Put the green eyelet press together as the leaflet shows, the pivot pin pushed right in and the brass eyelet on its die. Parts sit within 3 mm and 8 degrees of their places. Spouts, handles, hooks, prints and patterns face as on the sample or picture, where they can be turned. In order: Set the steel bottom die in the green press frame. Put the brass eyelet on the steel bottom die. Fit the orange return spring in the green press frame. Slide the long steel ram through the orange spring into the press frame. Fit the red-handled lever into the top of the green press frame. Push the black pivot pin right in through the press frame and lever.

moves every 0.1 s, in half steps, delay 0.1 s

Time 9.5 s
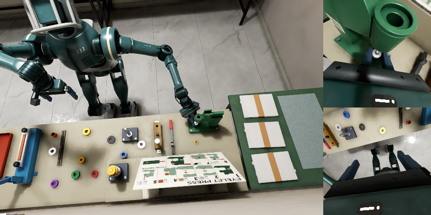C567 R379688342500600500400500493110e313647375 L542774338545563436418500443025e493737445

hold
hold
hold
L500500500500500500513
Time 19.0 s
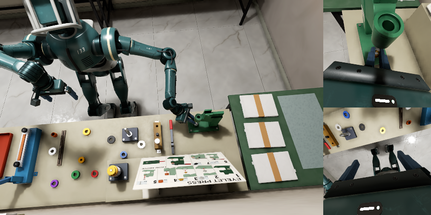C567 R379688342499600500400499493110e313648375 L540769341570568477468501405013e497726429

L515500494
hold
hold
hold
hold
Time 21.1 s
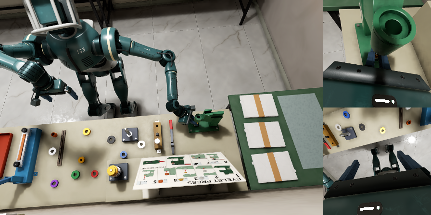C567 R379688342499600500400499493110e313647375 L543773340570567477468500405013e496729427

hold
L500500500500500500515
hold
hold
hold
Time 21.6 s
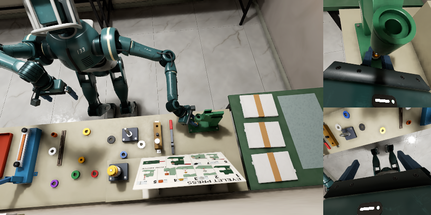C567 R379688342499600500400499493110e313647375 L543773340570567477468501405028e496729427

hold
hold
R494510499500498500460 L492492503
R485520496499496498460 L480484507
R471538494496494498460 L462484512
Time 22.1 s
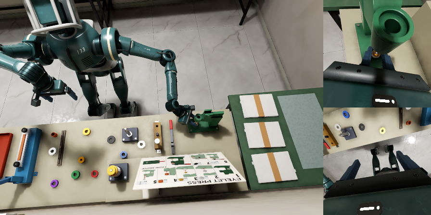C567 R378690342499600500400499492100e312648375 L542772340570567477468500405028e497728428

R457556491494492499460 L451488517
R448570488494488499460 L455492517
R444578486494486499500e433520491 L468498510
R441582485493486497500e432522494 L483500504
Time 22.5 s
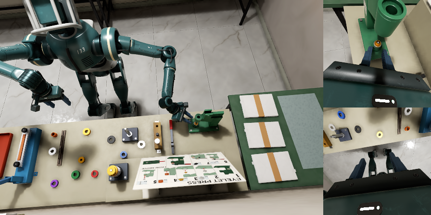C567 R368703340501600496401500484064e301650373 L533770344570567477468500405028e498724431

R439582487493488497500e432528494
R439582487494488499500e437532493
R441582485494486499500e441534495
R441582485493486497500e440536498
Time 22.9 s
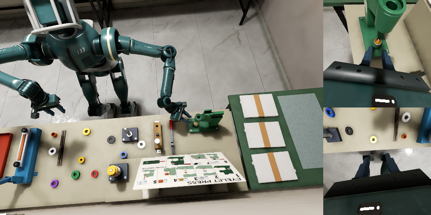C567 R356719337503600492403501476046e286656371 L531770344570567477468500405028e498724431

R439582487493486497500e441538500
R439582487493486497500e445540502
R439582487493486497500e446542504
R439580487494486499500e450544506
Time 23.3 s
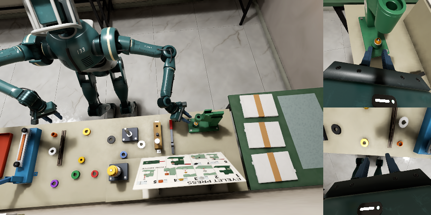C567 R342739333507599487407502464046e273665371 L531770344570567477468500405028e498724431

R439582487494488499500e451548507
R440582488493488497500e443568509
R442582487493486497500e444576510
R439582487493486497500e448574517
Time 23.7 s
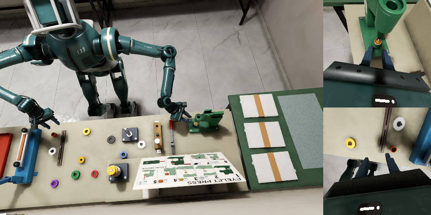C567 R329757331510598483411502455046e261677373 L531770344570567477468500405028e498724431

R439580487494488499500e456562521
R448572488494488499500e463558521
R456562489494490499500e469548522
R467544491494494499500e480528517
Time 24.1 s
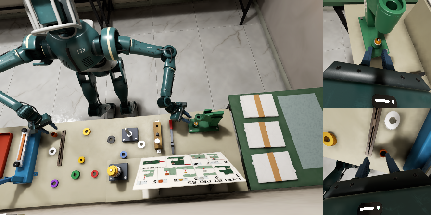C567 R318772328513597481415501447046e252692377 L531770344570567477468500405028e498724431

R479526495497496500500e488514511
R492510499e495506503
hold
R500500500
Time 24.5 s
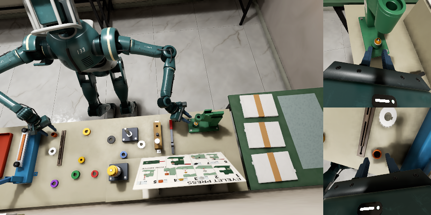C567 R313779327515597479417501444046e249696379 L531769344570567477468500405028e498724431

hold
hold
R502506496
R504514492
R506522491
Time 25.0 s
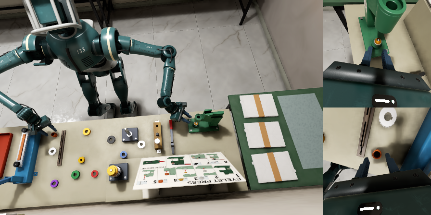C567 R313779326515597479417501444046e249696379 L531770344570567477468500405028e498724431

R506528491
R504526492
R504520495
hold
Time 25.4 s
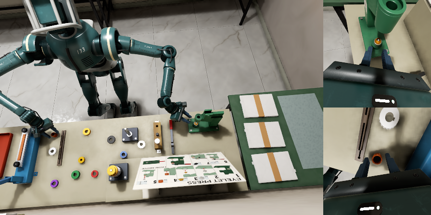C567 R314784325515597479417501444046e251698376 L531770344570567477468500405028e498724431

R500502500
hold
R500500500498500501478
hold
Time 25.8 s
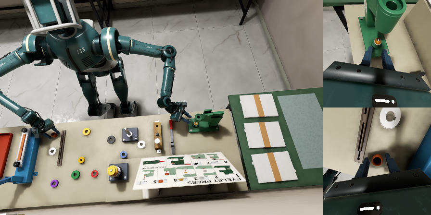C567 R314786324515597479417501444046e252699375 L531770344570567477468500405028e498724431

hold
hold
R500500500500500500494
hold
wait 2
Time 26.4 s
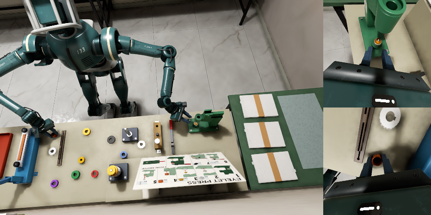C567 R314786324514597478417500444027e252699375 L531770344570567477468500405028e498724431

R500490500 L500500510
R500478500 L498500526
R499464506 L497498544
R499454513 L495498552
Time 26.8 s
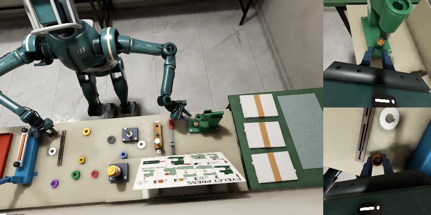C567 R314784324514597478417500444027e251698376 L531770346570567477468500405028e499720433

R498440526 L495500545
R498430538 L497502531
R497432544e474480540 L499502516
R497444541e480482534 L501500504
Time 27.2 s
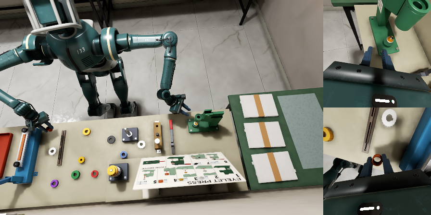C567 R314769331514597478417500444027e247694382 L531769356570567476468500405028e501701436

R498462528502500499500e486488525
R497478517
R499490508
hold
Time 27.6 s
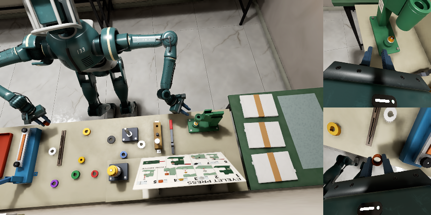C567 R313762337515597479417500444027e243692388 L531770356570567476468500405028e501700436

hold
hold
B500501500
B500502501
B500505502
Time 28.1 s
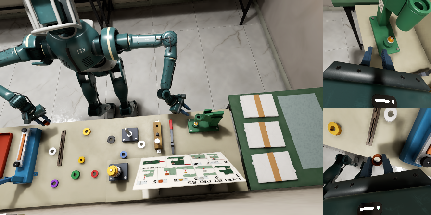C567 R313762337515597479417500444027e243692388 L531769356570567476468500405028e501700436

B500508503
B501510504
B501512505
B501514506
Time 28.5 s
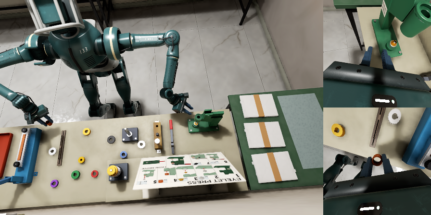C567 R318762336515597479418500443027e247692387 L535769358570567477469500405028e504700438

B502517506
B502519507
B502521508
B502523510
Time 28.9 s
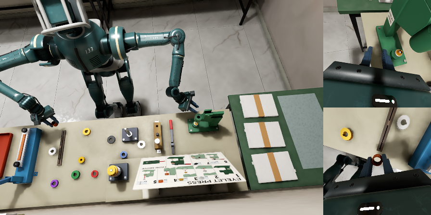C567 R327762335515597479419500441027e255692385 L543769361571567478470500404028e511700440

B502526510
B502528511
B502529511
B502530512
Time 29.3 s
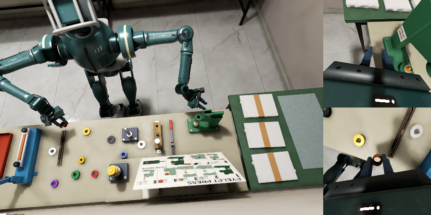C567 R341762334516597480421500439027e268692381 L557770366571567481473500404028e522700444

B503532512
B503534513
B503535514
B503536514
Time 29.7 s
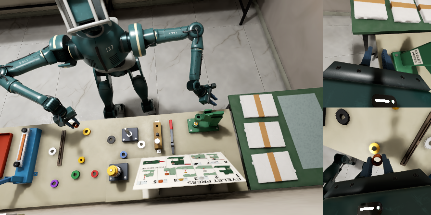C567 R362762333517597480424500436027e285692378 L576770375572567484478500403028e536700450

B503537515
B503537515
B503538515
B503539515
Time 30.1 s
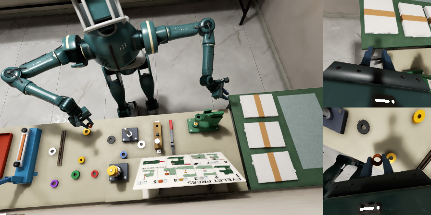C567 R384762333518597481427500432027e304692374 L596770384573567487482500402028e552700458

B503540515
B503540516
B503539516
B503539515
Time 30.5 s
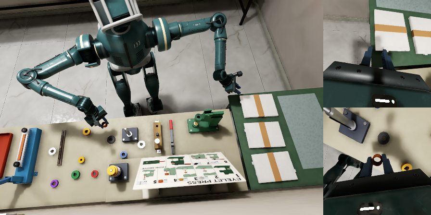C567 R407762334519597482430500429027e325692371 L616770396573567491487500401028e569700467

B503539515
B503539515
B503539515
B503538515
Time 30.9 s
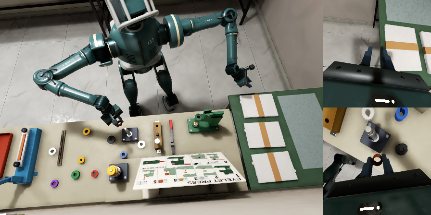C567 R429762336519597483433500426027e346692369 L635770407574567494491500400028e585700477

B503537515
B503536514
B502535514
B502533513
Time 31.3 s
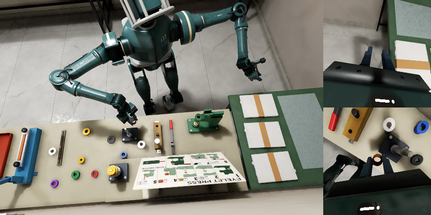C567 R450762339520597484437500423027e366692369 L653769419574567497496500400028e600700486

B503531512
B503530512
B502529511
B502527510
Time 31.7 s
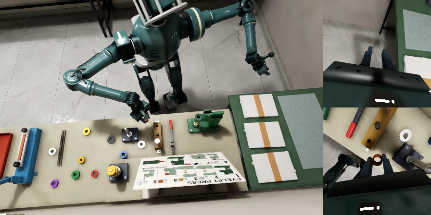C567 R468762342521597485440500420027e383692369 L668770430574567500500500400028e612700495

B502525510
B502522509
B502520508
B502518507
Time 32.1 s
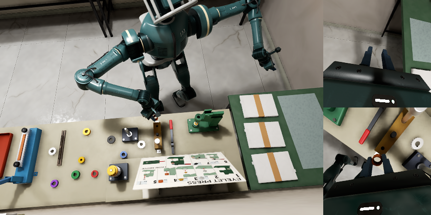C567 R480762345521597485442500419027e396692369 L677770438574567502502500400028e622700503

B501517507
B501514506
B501512505
B501509503
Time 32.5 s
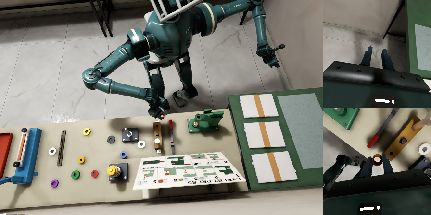C567 R490762348521597485444500417027e405692370 L686770445574567504505500400028e628700508

B501507502
hold
B500502501
hold
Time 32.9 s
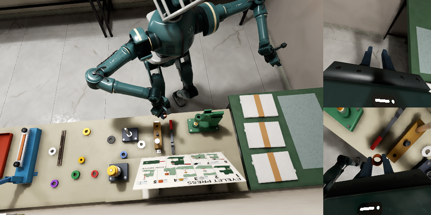C567 R493762348522597486444500417027e409692370 L688770447574567504505500400028e630700510

hold
hold
hold
R509494499500498500500
R521488495500496500500
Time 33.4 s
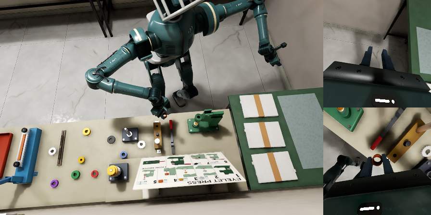C567 R493762348522597486444500417027e409692370 L688769447574567504505500400028e630700510

R539478492500494500500
R554468489500492500500
R570456488500488500500
R580448485500486500500
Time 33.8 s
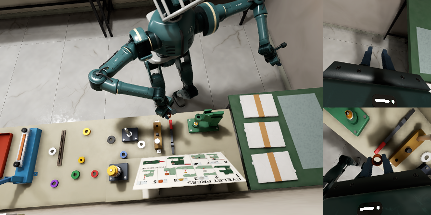C567 R501757347522597487448500415027e416688366 L688769447574567504505500400028e631700510

R586448486500486500500
R587452488499486498500e579468481
R590458488499486498500
R591464487500488500500
